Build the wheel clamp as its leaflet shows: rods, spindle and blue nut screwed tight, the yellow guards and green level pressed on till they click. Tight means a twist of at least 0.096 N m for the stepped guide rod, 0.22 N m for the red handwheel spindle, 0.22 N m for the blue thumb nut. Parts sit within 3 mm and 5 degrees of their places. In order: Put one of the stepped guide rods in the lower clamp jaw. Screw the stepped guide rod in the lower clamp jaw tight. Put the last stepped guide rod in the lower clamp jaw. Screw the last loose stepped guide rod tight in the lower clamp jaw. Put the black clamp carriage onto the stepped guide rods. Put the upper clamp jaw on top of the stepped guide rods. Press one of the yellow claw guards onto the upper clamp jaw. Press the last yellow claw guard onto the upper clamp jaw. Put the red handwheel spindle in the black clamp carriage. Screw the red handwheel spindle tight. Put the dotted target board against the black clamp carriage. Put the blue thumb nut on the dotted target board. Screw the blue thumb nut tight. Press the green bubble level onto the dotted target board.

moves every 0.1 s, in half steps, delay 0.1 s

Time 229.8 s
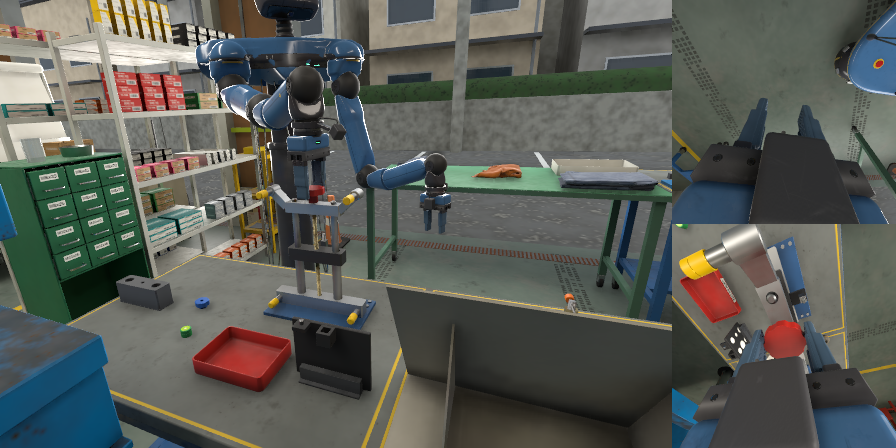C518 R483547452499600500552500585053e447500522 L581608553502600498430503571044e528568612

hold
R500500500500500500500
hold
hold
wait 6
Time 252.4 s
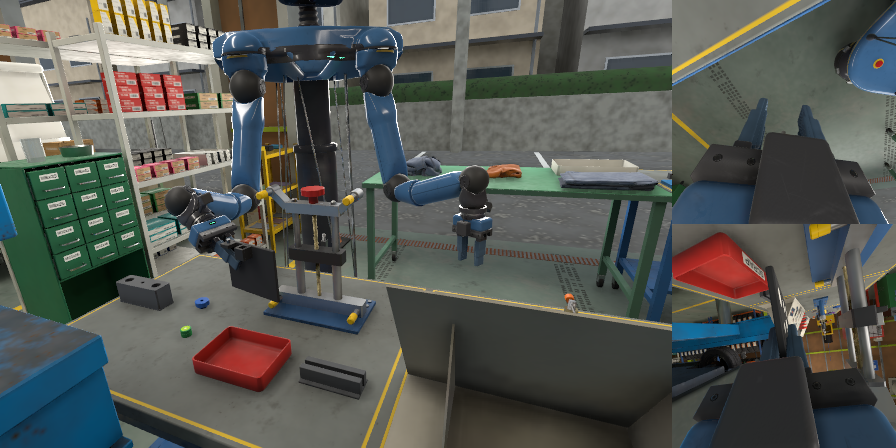C518 R439581440569553450558500581012e421568540 L587608485502600497447503585044e549568554

B473506454
B482504468
B492502484
hold
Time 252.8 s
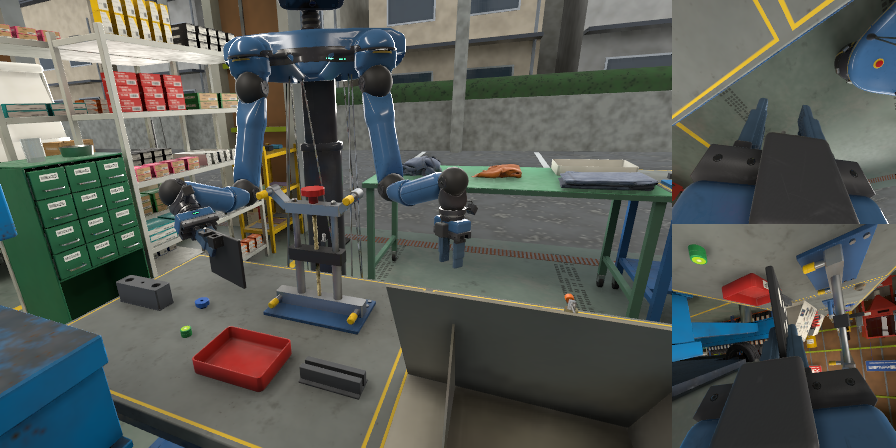C518 R423581456562553442568500574012e415569562 L575608484502600497458504591044e544568557

hold
hold
hold
hold
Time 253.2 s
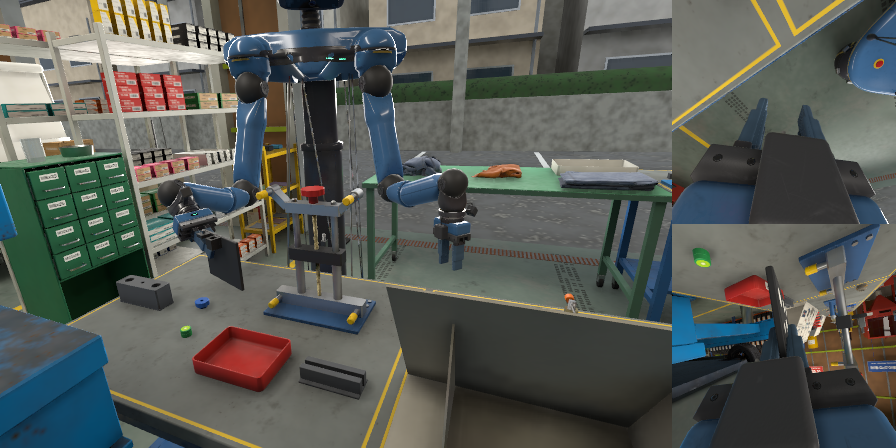C518 R422582456562553442568500573012e415568562 L574609482501600497459503591044e544568557

R514498525500496500500
R530504546500492500500
R549504573498488500500
R566500592498484500500
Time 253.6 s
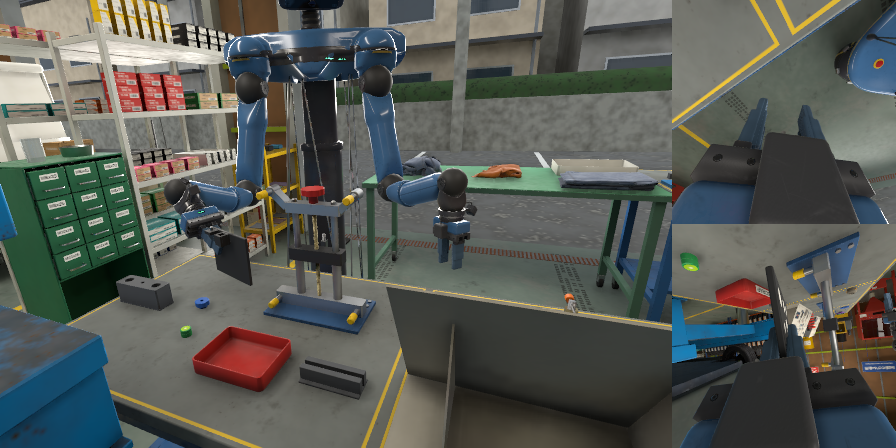C518 R427582463564553445565500576012e417570566 L574609483501600497458503591044e544568557

R575492596500484498500
R577484586500486498500
R578478570500488498500
R580474552500488498500
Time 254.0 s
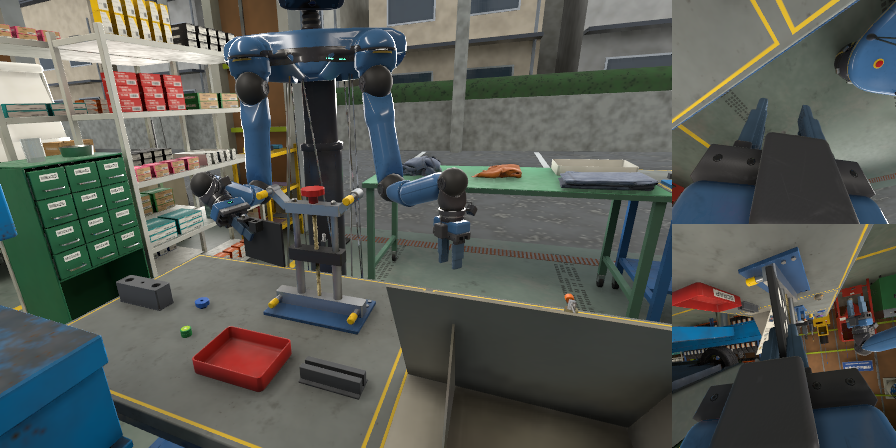C518 R443580483569553452557500582012e424573582 L574608483501600497458503591044e544568557

R582474528500488498500
R585478502498488500500
R589486470498486500500
R592494444500486498500
